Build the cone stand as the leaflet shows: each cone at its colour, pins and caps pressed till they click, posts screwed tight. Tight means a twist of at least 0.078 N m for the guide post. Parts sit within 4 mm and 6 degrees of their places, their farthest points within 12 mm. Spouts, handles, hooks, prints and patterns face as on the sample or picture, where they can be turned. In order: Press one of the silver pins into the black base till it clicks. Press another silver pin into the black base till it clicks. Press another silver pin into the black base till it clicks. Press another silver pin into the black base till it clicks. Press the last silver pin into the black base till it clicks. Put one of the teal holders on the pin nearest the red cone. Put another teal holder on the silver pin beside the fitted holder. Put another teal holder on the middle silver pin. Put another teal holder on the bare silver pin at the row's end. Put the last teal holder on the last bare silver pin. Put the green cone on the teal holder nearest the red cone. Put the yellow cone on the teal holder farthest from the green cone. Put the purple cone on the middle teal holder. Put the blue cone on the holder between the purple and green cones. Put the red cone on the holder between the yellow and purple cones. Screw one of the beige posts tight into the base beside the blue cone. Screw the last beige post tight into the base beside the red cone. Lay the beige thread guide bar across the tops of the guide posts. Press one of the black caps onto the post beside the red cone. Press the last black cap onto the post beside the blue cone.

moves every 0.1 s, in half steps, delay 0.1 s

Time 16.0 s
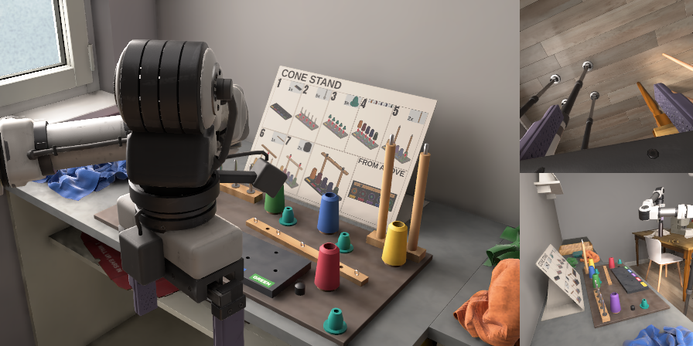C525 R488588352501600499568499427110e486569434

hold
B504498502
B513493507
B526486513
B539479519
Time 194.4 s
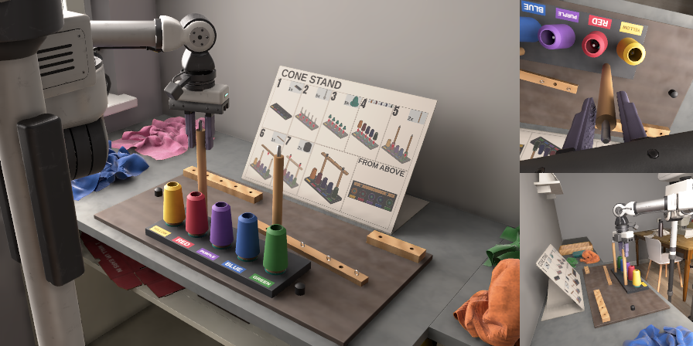C525 R476617533500600500401500515026e390558502

R500498500500374500500
R500498500500374500500
R500500500500376500500
R500498500500376500500
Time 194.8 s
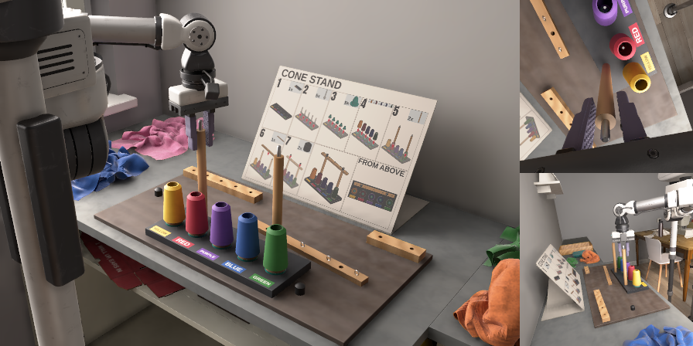C525 R476617533501600501427501432026e390553502

R500498500499374501500e505476497
R500498500499382501486
R500500500500424500500
R500500500500470500500
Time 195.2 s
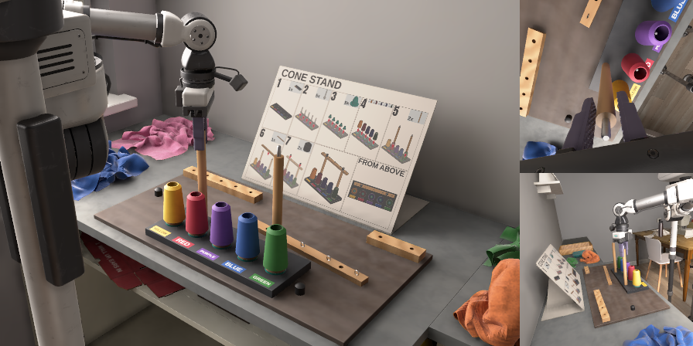C525 R476617533500600500502500400026e391548501

hold
hold
hold
hold
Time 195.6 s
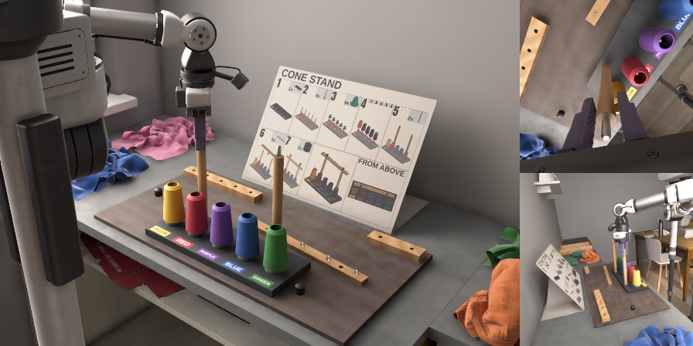C525 R476617533500600500507500400026e392547501

hold
R500500500500508500500
R500504500500550500500
R500506500500596500493
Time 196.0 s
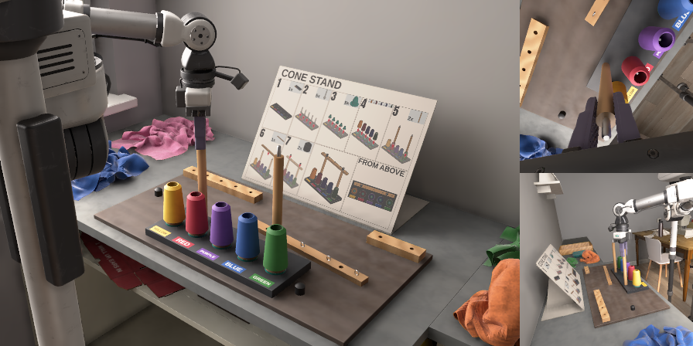C525 R476617533500600500502500400018e392547501

R500510500500620500504
R500512500500626500500
R500512500500626500500e495536506
R500512500500626500500
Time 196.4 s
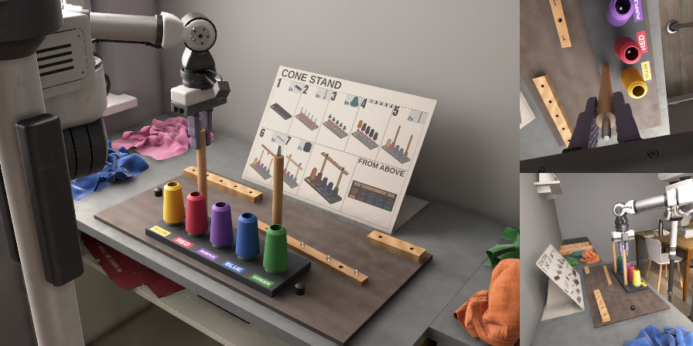C525 R476617533500600501427500432018e391551502

R499512499500626500500
R499512499500628500500
R499512499500628500500
R499512499500626500500
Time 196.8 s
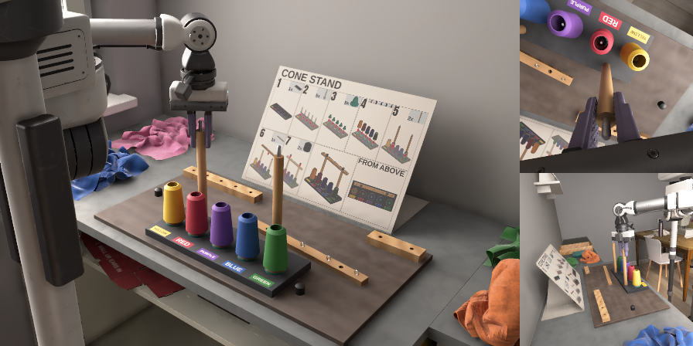C525 R476617533500600501401500515018e390556502

R499512499499626501500
R499512499499626501500e499530504
R499512499499628501500
R499512499499628501500
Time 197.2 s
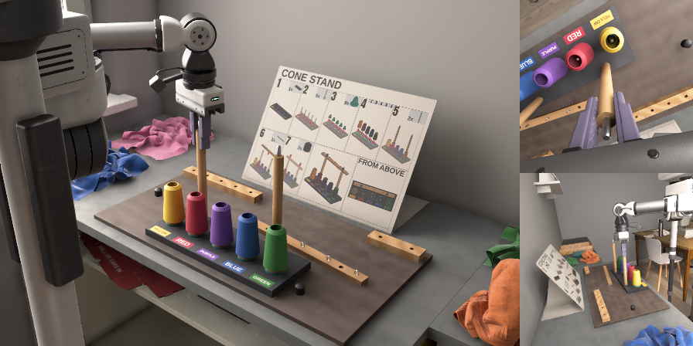C525 R476617533500600501449499586018e390560503

R499512499499626501500
R499512499499626501500
R499512499499628501500
R499512499499628501500
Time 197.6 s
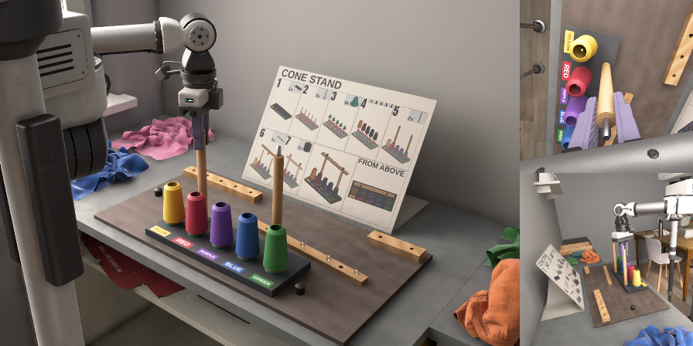C525 R476617533501600501536499593018e390564503

R499512499499626501500
R500512500499626501500
R500512500499626501500
R500512500500628500500
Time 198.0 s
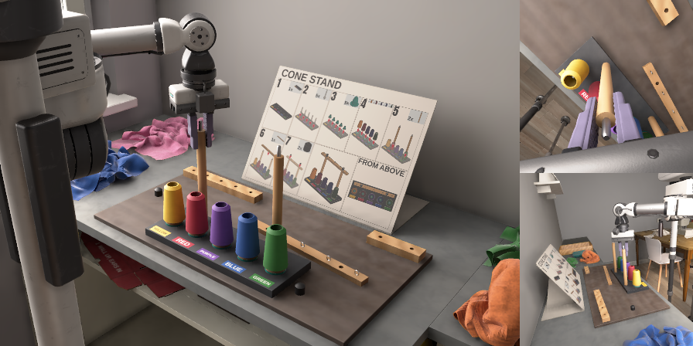C525 R476617533500600501595499530018e390566504

R500512500500628500500e497524500
R500512500500626500500
R500512500500626500500
R500512500500620500500
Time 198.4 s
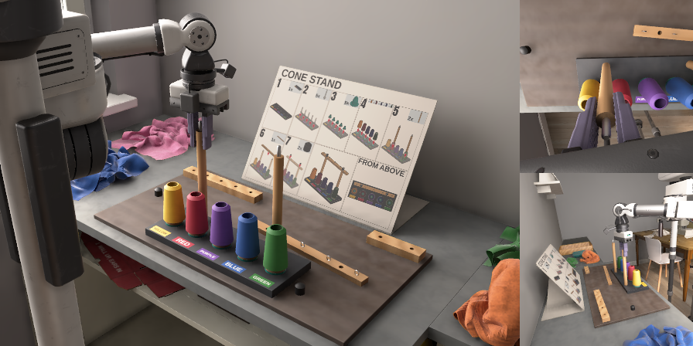C525 R475617533500600501577500436019e390569504

R500512500500580500500
hold
hold
hold
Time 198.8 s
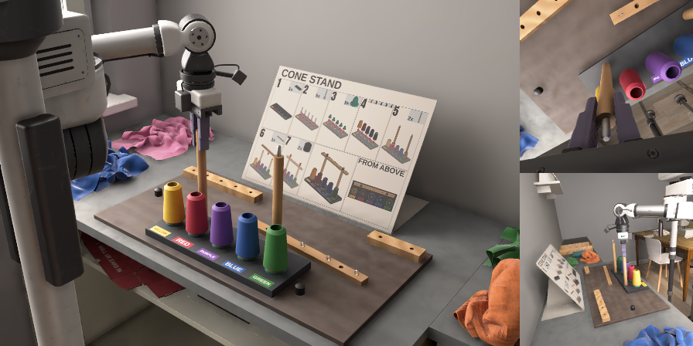C525 R475617533501600501551501414018e390570504

R500510500499504501510
R501510499499504501508
hold
hold
R499490501
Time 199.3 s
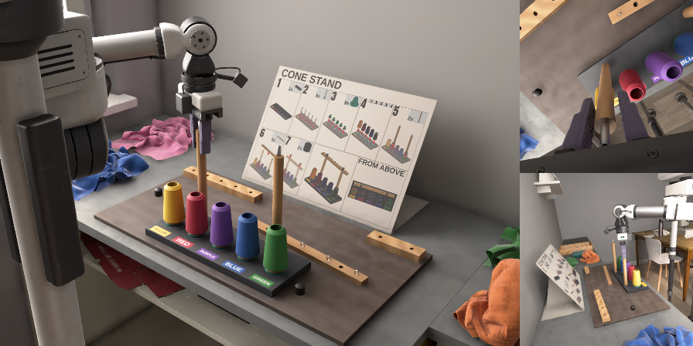C525 R476619532500600500550500413028e390570504

R499474501
R500456500500498500500
R503444500500494500500
R512452505500480500509
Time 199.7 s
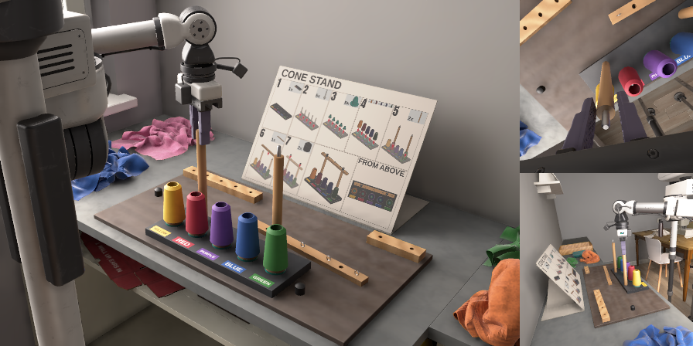C525 R476612532500600501551500414026e390567504

R528472511500462500500
R551502518500444500500
R571528523500430500500
R585544519500422500500
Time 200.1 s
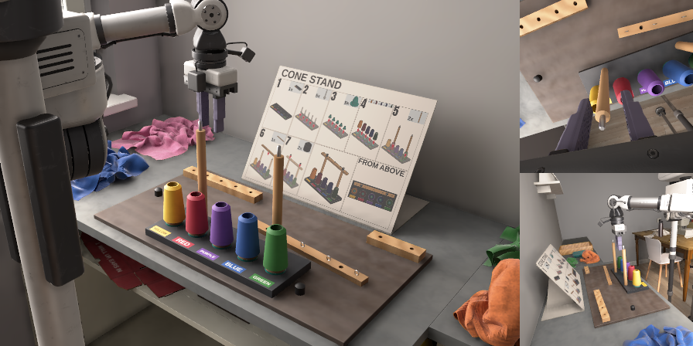C525 R483608535500600501574500433035e396563507

R588552509500418500500
R589554493501416499500
R586554475501416499500e565524523
R578552457501416499500e563524519
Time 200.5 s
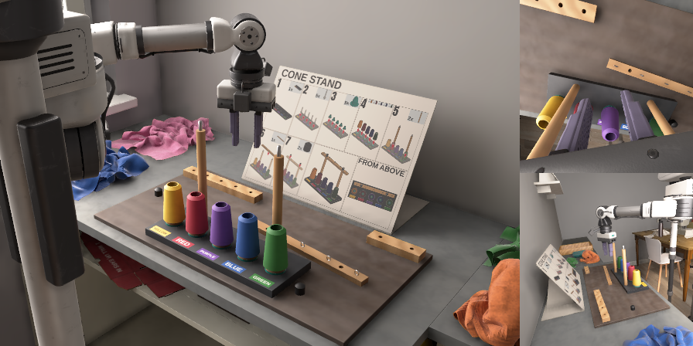C525 R501619536500600500599500486035e412565514

R569552441500416500500e552524514
R556556437500418500500
R543564442500420500500
R529564459501432499500
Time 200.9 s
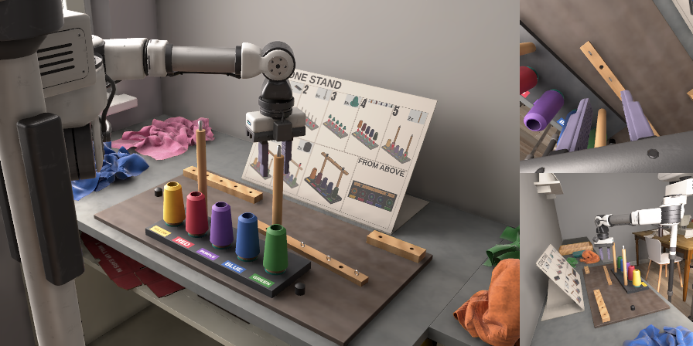C525 R515630524500600500590500543035e423570517

R516552476501450499500
R507534493500468500500
R501516499
hold
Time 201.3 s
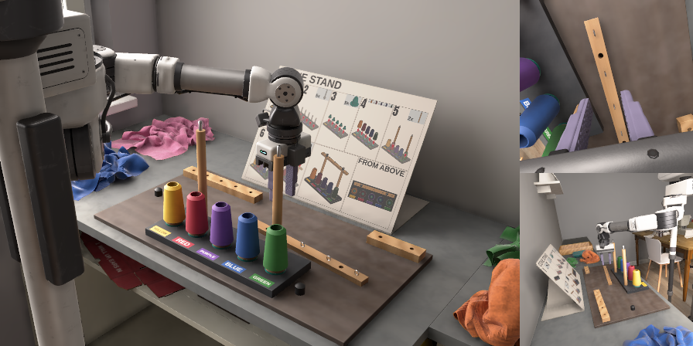C525 R518640520500600501572499570035e427575518

hold
hold
hold
R500518500
R500538500
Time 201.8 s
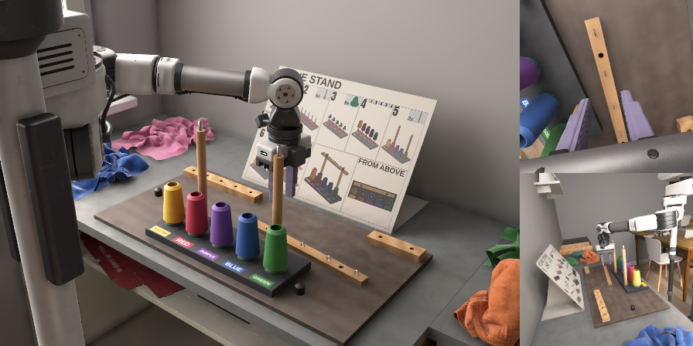C525 R518640520500600501572499570035e428575518

R500562500
R500576500
R500580500
R500574500
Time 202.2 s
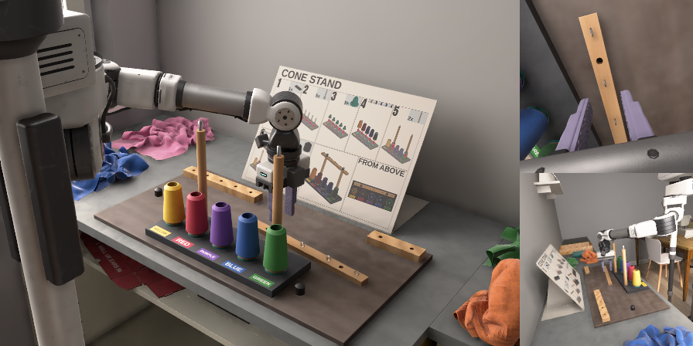C525 R518654520500600500572500570035e428580517

R500558500
R500540500e498528496
R500520500
hold
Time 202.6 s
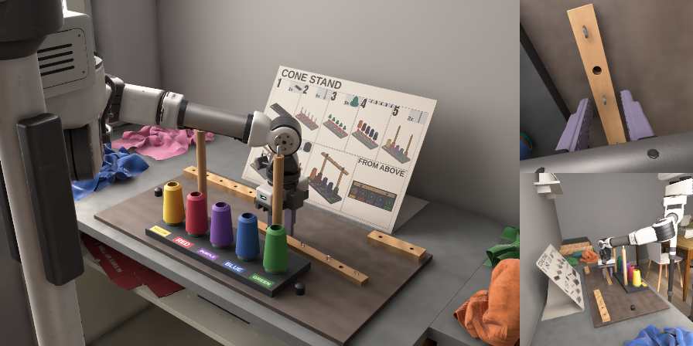C525 R518665520500600500572499570035e429587517

hold
R500498500500500500480
hold
R500500500
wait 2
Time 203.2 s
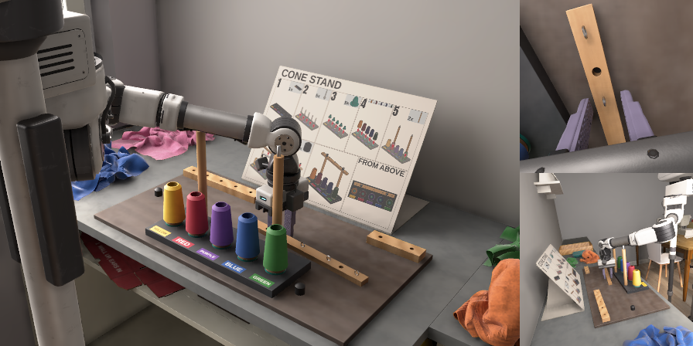C525 R518665520500600501572499570028e429588517

hold
R500498500
R500484500500500500491
R500462500
R496436504500498500500
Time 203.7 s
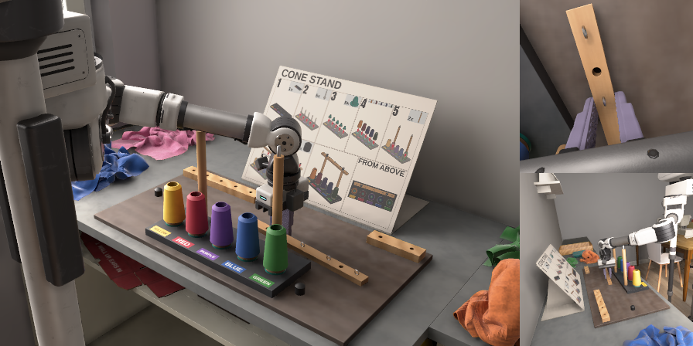C525 R518664520500600501572499570022e429587517

R492416512499496499500
R484404524499496499500
R477400535500496500500
R467404546500496500500
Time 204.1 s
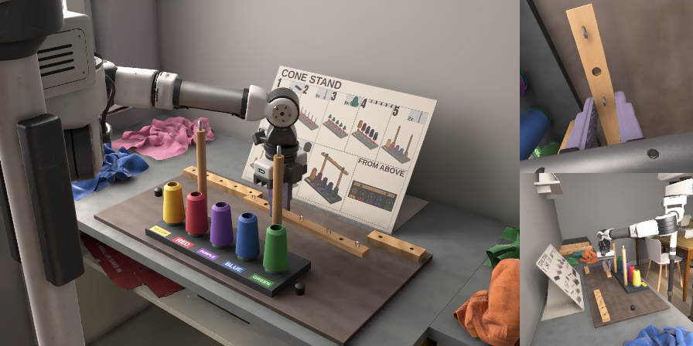C525 R516648523501600500570499571022e426579517

R459408552500496500500
R452410548500496500500
R447408536500496500500e455460487
R442408518500496500500e451460483
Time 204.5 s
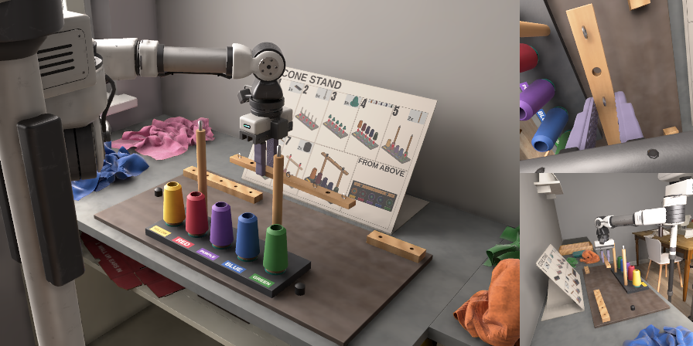C525 R508628532501600501568499573022e418568516

R436408502500496500500e446460479
R434410487499496501500
R436414475499496501500
R440426468500496500500
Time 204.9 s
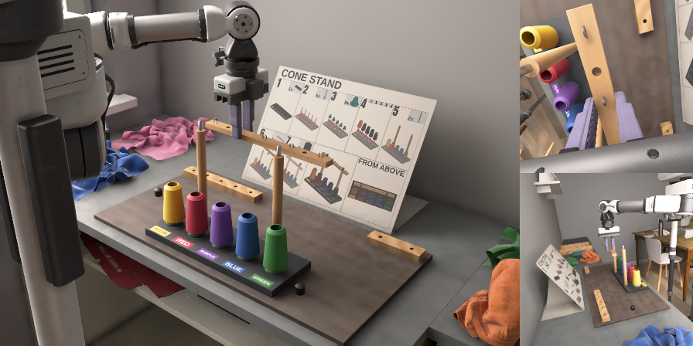C525 R495609533501600501566499575022e407560512

R447444466500496500500
R462480474499496501500
R479510484
R493518493
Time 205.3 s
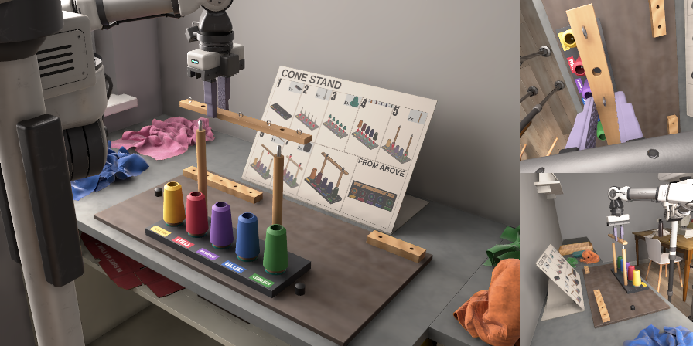C525 R484598527501600501564499577022e397554506

hold
hold
hold
R500508503
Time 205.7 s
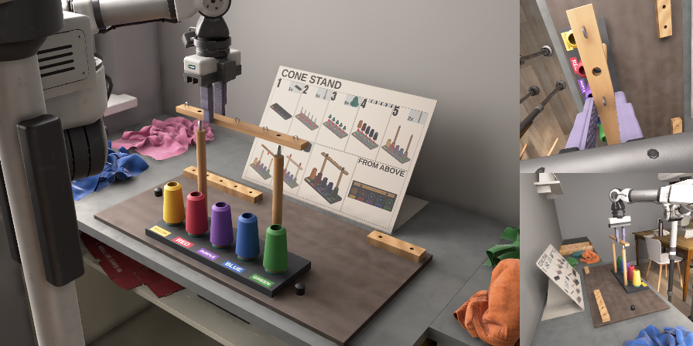C525 R483600526500600500564500577022e396555506

R500516503
R500520500
R500516500
R500510500
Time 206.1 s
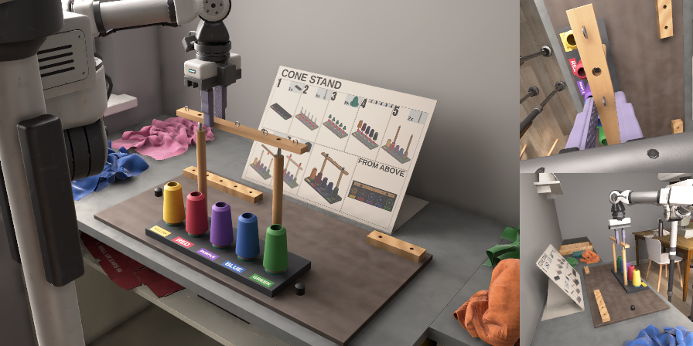C525 R483602526500600501564500577022e396557506

hold
hold
hold
R500506500
R500514500
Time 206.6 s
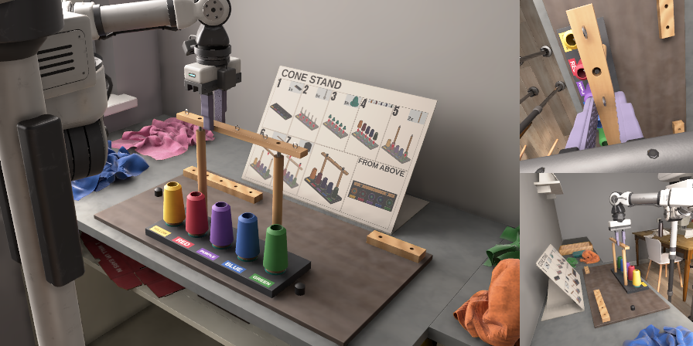C525 R483604526500600500564500577022e396557506

R500518500
R500516500
R500510500
R500504500
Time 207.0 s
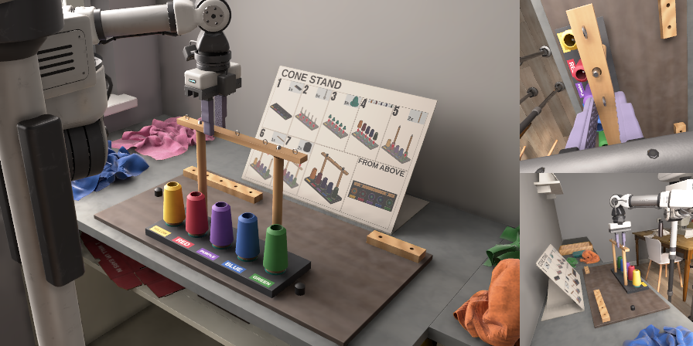C525 R483607526500600501564499577022e396559506

hold
hold
R500502500500498500511
hold
hold
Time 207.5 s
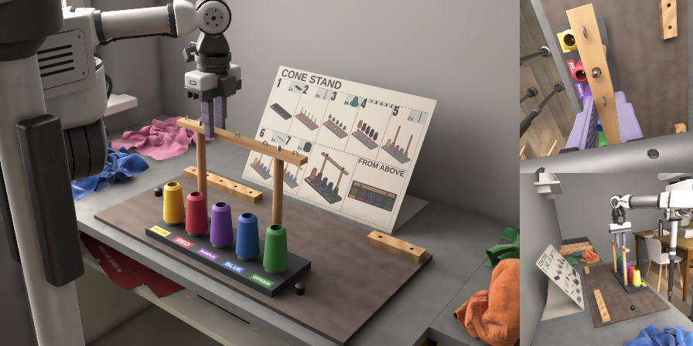C525 R483607526500600501564499577022e396559506

hold
hold
hold
R500488500
R500470500
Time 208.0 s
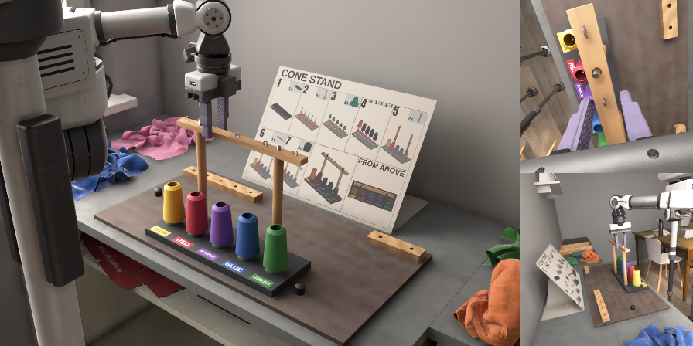C525 R483608526500600501563499577033e396559506

R499452507
R497442519
R492460542
R488498567
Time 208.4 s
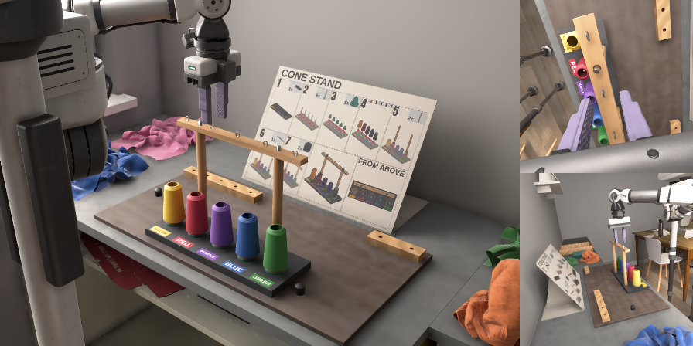C525 R483599528500600501563499577033e396555506

R484538585
R480560589
R472570585
R462574579
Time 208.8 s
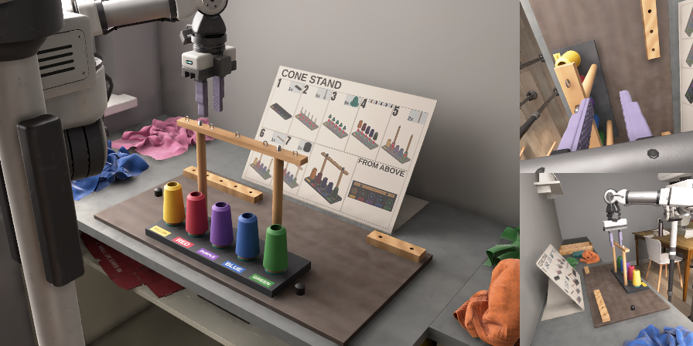C525 R480603544500600500563500577033e398558507

R452574572
R441574566
R434574556
R428572548
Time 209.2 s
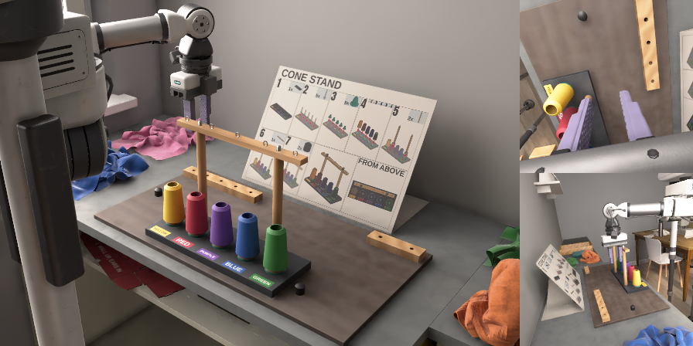C525 R470619559500600500563500577033e396566507

R422572540
R420574533
R426580525
R439588521
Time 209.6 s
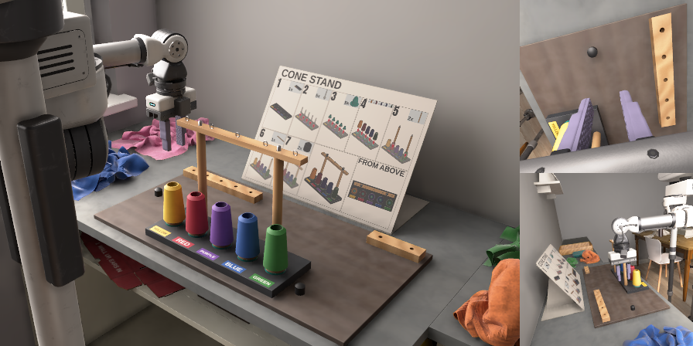C525 R455634568500600500563500577033e390574504

R460582512
R478566507e497540492
R493540502
R499518501
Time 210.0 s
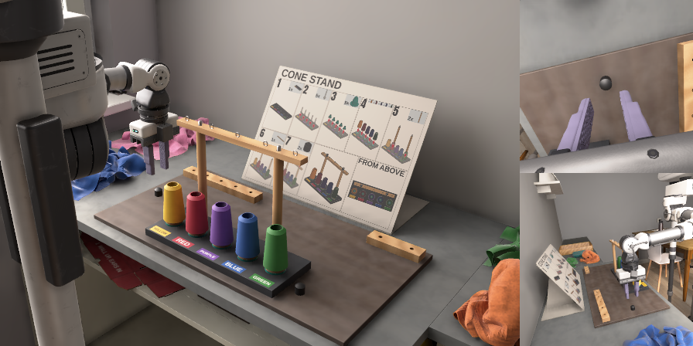C525 R445650571500600500563499578033e388582502

hold
hold
R501500499
R501508499
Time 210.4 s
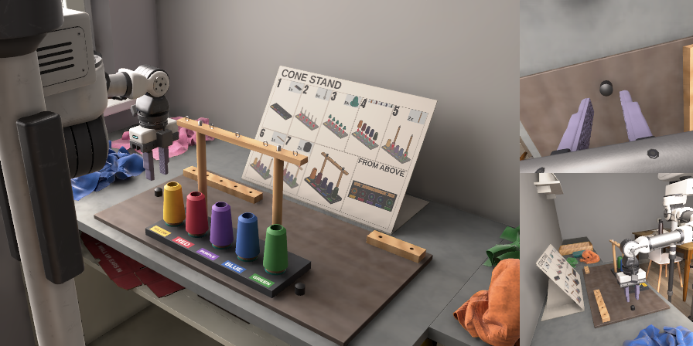C525 R445652571500600501563499578033e388584501

R500520500
R500536500
R500548500
R500546500
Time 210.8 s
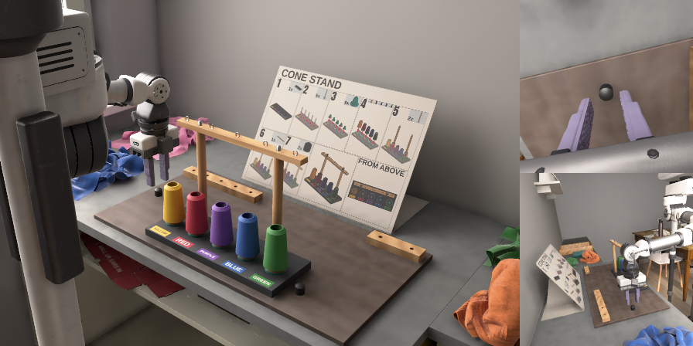C525 R445658571500600501563499578033e388586501

R500536500
R500522500
R500510500
hold
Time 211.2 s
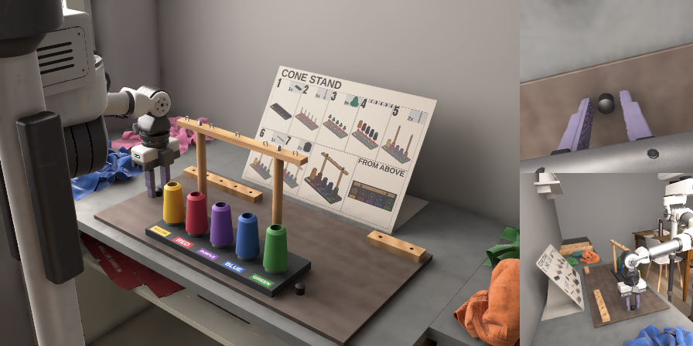C525 R445664571500600501563499578033e390589501

hold
R500500500501500499467
hold
hold
hold
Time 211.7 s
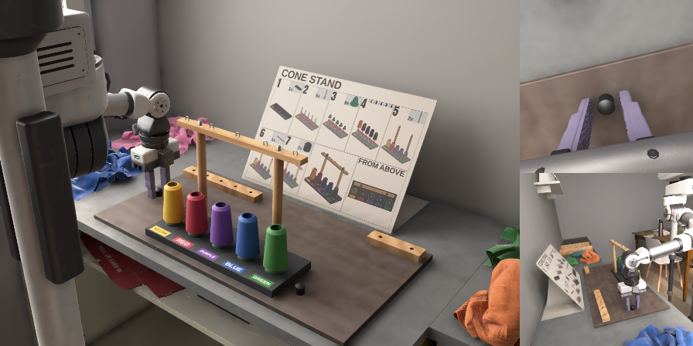C525 R445664571501600501563499578033e389590501

hold
hold
R500490500
R500470500
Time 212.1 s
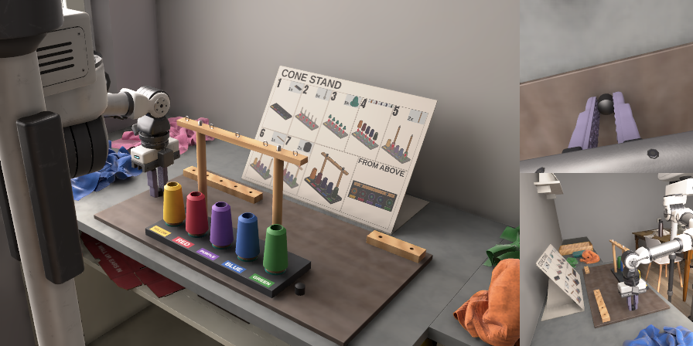C525 R445664571501600501563499578018e389590501

R500444500
R499418501
R499400499
R500390500
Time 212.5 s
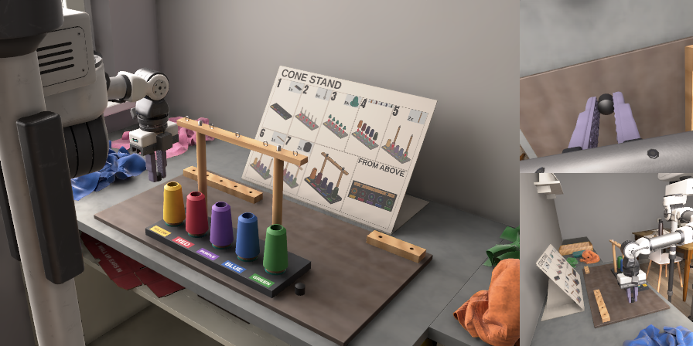C525 R445651571501600502563498578018e388584501

R501390499
R505390494e497452503
R512392484
R522398472
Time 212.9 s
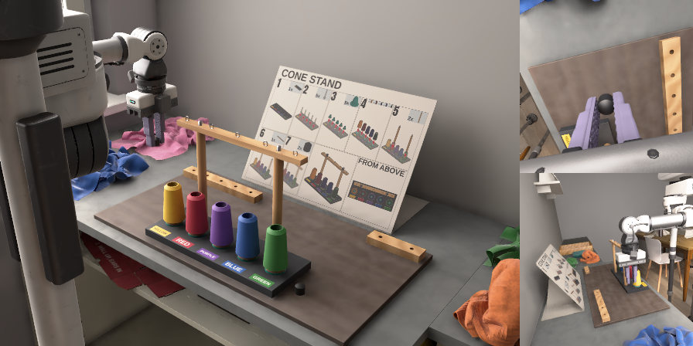C525 R446628570501600502563498577018e386573501

R533406460
R542416447
R550428438
R557442430
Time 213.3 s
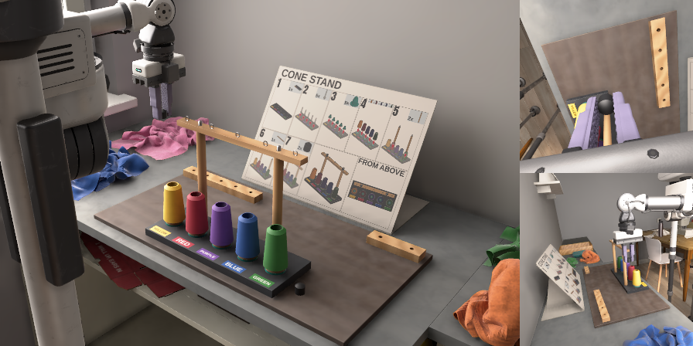C525 R453609561500600502563498577018e386563500

R562454424
R565462418
R565468418
R562474421
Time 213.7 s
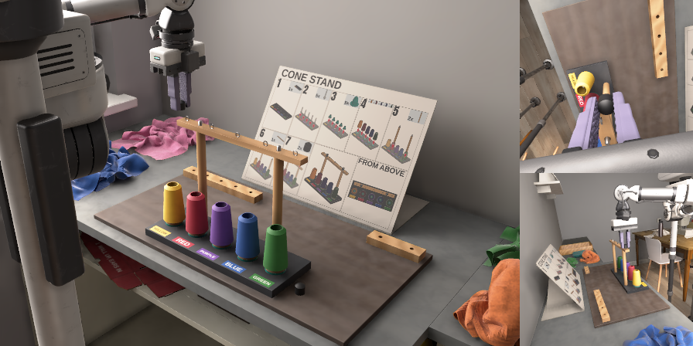C525 R466600545500600502563498577018e387557500

R552488436
R534508458
R517516478
hold
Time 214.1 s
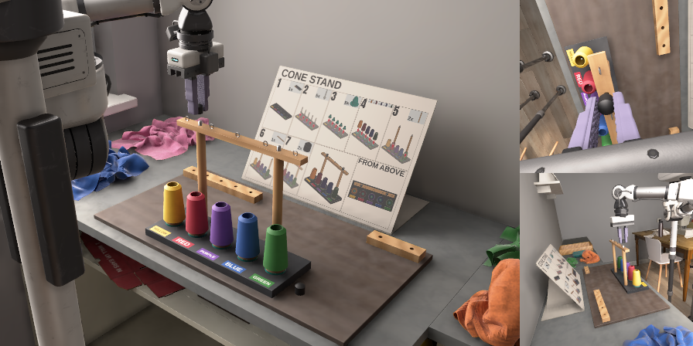C525 R475599533500600501563499577018e391554502

hold
hold
hold
R501510501
R501516501
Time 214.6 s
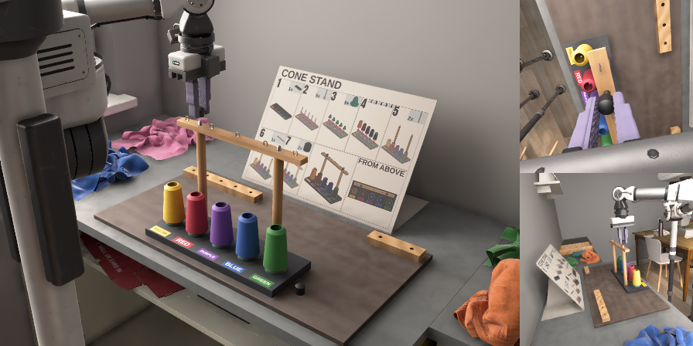C525 R475600532501600501563499577018e391554502

R500520500
R500516500
R500510500
hold
